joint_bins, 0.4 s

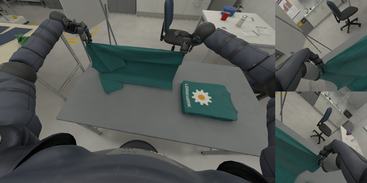R joints 82 36 -80 81 51 -65 52, 706 -188 1080, 9 0 -100, 100 -2 9, 1, tips 16 42 123, 20 59 126, 4 57 125, -12 51 122, -27 53 109. L joints 70 49 -54 59 65 -58 4, 720 438 1080, 9 -1 -100, -100 2 -9, 1, tips 16 -42 123, 20 -58 125, 4 -58 126, -13 -52 122, -28 -54 109. Torso joints 782. Base. Head 8 57. Camera 120 10 1480, 53 8 -84, 15 -99 0

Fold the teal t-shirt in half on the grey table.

121 119 127 109 124 141 123 0 128 128 128 128 128 128 128 128 128 128 128 128 128 128 128 127 114 128 102 129 140 114 0 128 128 128 128 128 128 128 128 128 128 128 128 128 128 128 128 128 128 128 128 128
